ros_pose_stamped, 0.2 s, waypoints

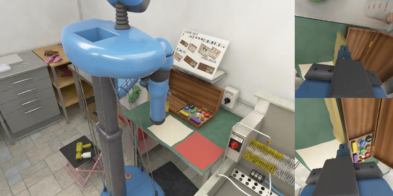R 426 45 1024, 34 0 -94, 94 0 34, 2. L 423 244 1025, 34 0 -94, 94 0 34, 2. Base. Camera -586 -886 1949, 55 62 -56, 75 -66 0
right_pose: {position: {x: 0.4258, y: 0.0452, z: 1.0239}, orientation: {x: 0.696, y: 0.697, z: 0.122, w: 0.123}}
right_gripper: {position: 0.0020}
left_pose: {position: {x: 0.4234, y: 0.2438, z: 1.0251}, orientation: {x: 0.695, y: 0.697, z: 0.122, w: 0.124}}
left_gripper: {position: 0.0022}
base: {forward: 0.0000, left: 0.0000, turn_left: 0.000}

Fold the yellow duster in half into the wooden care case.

right_pose: {position: {x: 0.4255, y: 0.0448, z: 1.0239}, orientation: {x: 0.696, y: 0.697, z: 0.122, w: 0.123}}
right_gripper: {position: 0.0000}
left_pose: {position: {x: 0.4234, y: 0.2439, z: 1.0251}, orientation: {x: 0.695, y: 0.697, z: 0.123, w: 0.124}}
left_gripper: {position: 0.0044}
base: {forward: -0.0001, left: -0.0001, turn_left: 0.000}
